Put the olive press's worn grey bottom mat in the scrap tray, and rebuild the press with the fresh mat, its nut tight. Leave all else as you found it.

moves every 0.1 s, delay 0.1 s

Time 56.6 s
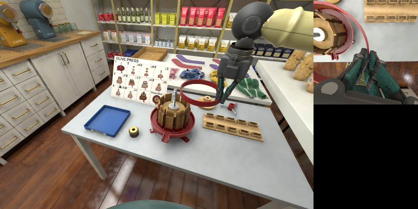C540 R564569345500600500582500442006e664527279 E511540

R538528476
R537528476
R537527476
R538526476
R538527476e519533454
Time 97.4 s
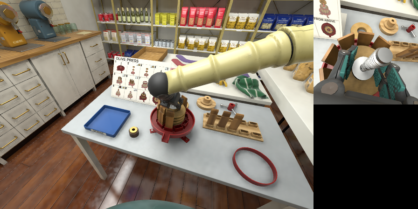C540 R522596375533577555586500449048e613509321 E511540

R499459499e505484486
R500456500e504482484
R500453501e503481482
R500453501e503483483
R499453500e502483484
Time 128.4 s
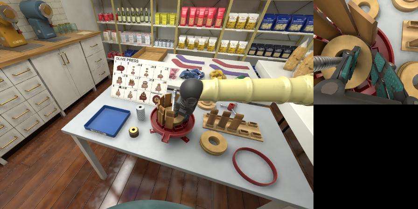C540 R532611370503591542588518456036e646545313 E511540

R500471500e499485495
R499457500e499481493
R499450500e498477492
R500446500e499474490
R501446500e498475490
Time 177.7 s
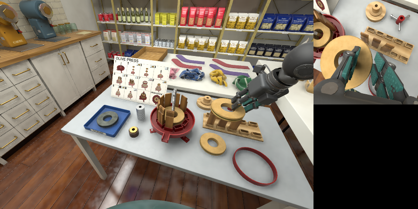C540 R583571350491591541597518483035e678536249 E511540

R465472515500509500500e478463536
R457486519500508500500e474464542
R454495519500506500500e471468543
R453499519501506500500e468470543
R452500519501506501500e465473543
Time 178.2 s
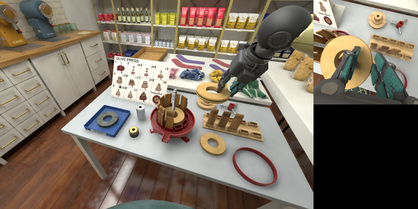C540 R562561358498591542593517468035e662517272 E511540

R452500519500506501500e464475542
R454502519500506501500e462477540
R457507518501506501500e463482537
R462514515501505500500e467489533
R477526508e481500524
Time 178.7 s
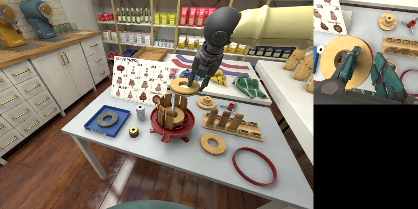C540 R537564369503591542589517457035e642505293 E511540

R491536502500501501500e495510515
R500534500e503513509
R501526499e503511506
R500514499
R500504499
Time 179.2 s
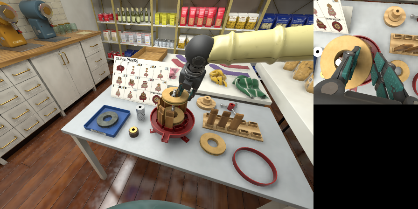C540 R533580370503591542588517455035e641510299 E511540

hold
hold
R498507501501500501500
R496517501501500502500
R498527500e502513508
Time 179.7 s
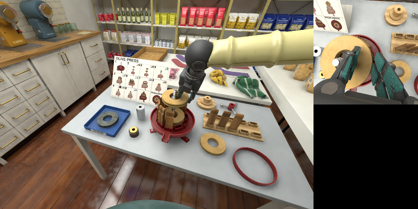C540 R533583370503591542588518456035e641511300 E511540

R499533499e502516511
R500534499e501515510
R499530499e500513509
R499522499
R500515499
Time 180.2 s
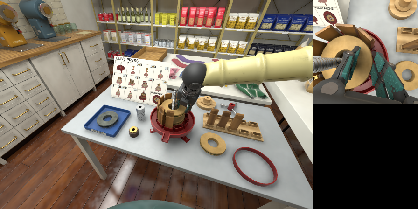C540 R532600370502591542588519456035e640518305 E511540

R500511499
R500510500
R500506500
hold
R499499499
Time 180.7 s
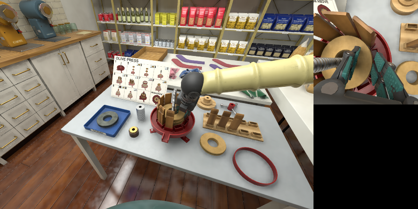C540 R532605370502591542588519456035e640520307 E511540

hold
R500500500500500500510
hold
hold
R500499500
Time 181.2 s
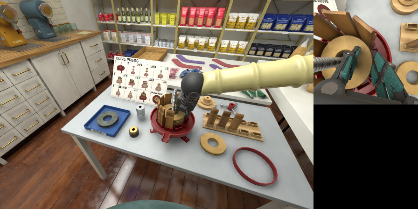C540 R532605370502591542588519456036e640520307 E511540

hold
hold
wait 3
R500492500
R502484499e505495493
R509481495e512498487
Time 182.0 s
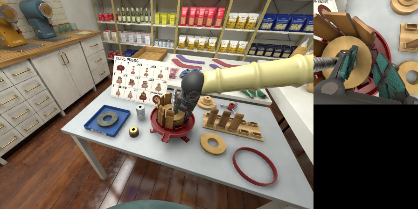C540 R533603370502591542588519456045e641518305 E511540

R519486490500499500500
R532498486500494500500
R541510482500489500500e543522459
R545517481500487500500e545531455
R545519482500487500500e541532452
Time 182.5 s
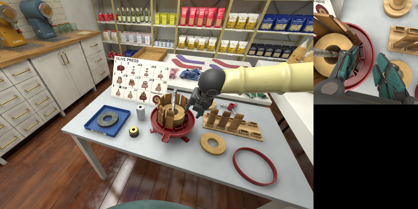C540 R549602363497590543592519466045e660527286 E511540

R544520482499487499500e538532450
R544519482500488499500e534533448
R544520482500488500500e531534445
R543520482500487500500e526536445
R535526485500487499500
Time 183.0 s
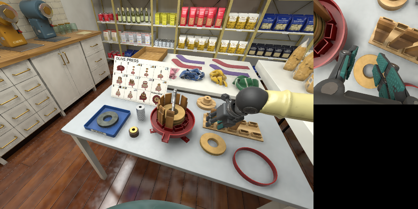C540 R574613354487590541598519490045e679546256 E511540

R525532489500488499500
R512530495499492499500
R503524498499496500500
R499514499
hold
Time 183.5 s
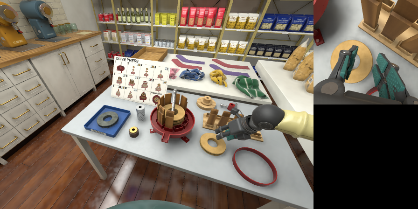C540 R583628349481591538598518506045e682554248 E511540

R500500500
hold
hold
hold
R501504501
R502509501501500499500
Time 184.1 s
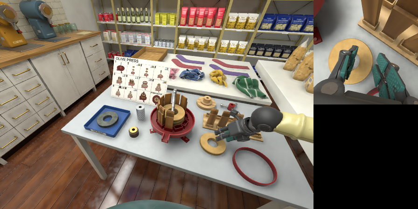C540 R584629350481591538598518506045e682554248 E511540

R501511501
R500510501
R500509500
R500508500
hold
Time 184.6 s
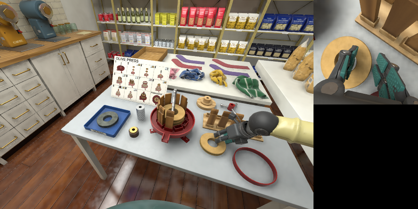C540 R584634350482591538598517506045e682555249 E511540

R499501500
R499500500500500500460
R500500500500500500460
R500499500500500500460
R500500500500500500490
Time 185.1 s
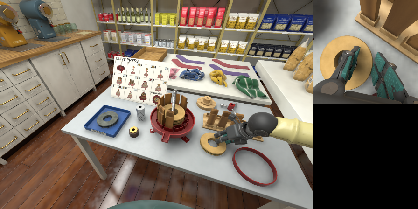C540 R584635350482590538598517506037e682556249 E511540

R499500500500500500490
R499500500500500500490
hold
hold
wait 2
R500487500e499499499
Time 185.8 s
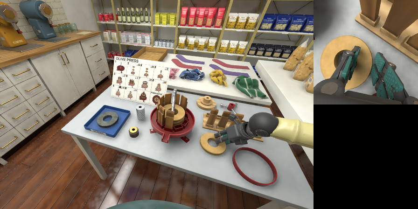C540 R584635350481590538598519506036e682556249 E511540

R500473500500501498500e500494496
R499460500500503499500e499490496
R499452501500505500500
R500447501499507500500
R500447501499507500500
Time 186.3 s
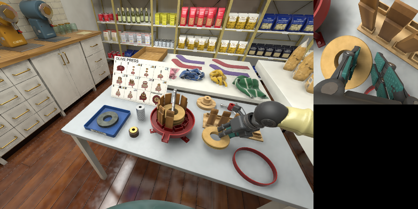C540 R584616350484591539599517500036e682550246 E511540

R500447501500507500500
R499448501500507500500e496482499
R495448503500507500500e494481506
R489450505500507500500
R479454509500507500500
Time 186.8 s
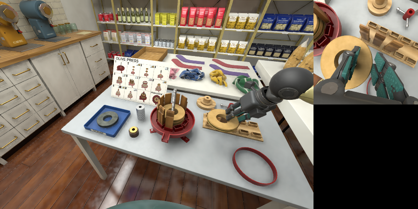C540 R583587351490591541598517487036e678538248 E511540

R469461512500508500500
R461468516500508500500
R457475518500507500500e472462540
R456478518500506501500e469466540
R456479517501506501500e466467537
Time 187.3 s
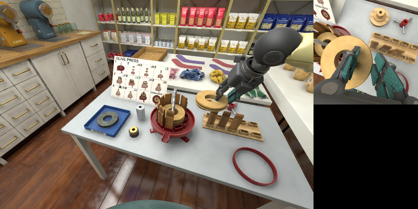C540 R564569358496591541595516473036e664516268 E511540

R456478518501506500500e464467535
R455478517501506500500e462468533
R455479517500507501500e460470531
R458484516500507501500e461475528
R471506511501506500500e473487523
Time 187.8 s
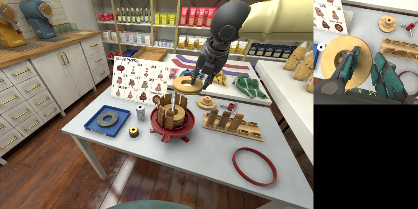C540 R539558368501591542591517461036e642499287 E511540

R486529506501505500500e486500518
R496541502e497509514
R500542499e502513511
R500535498e503512509
R500527499e502510508
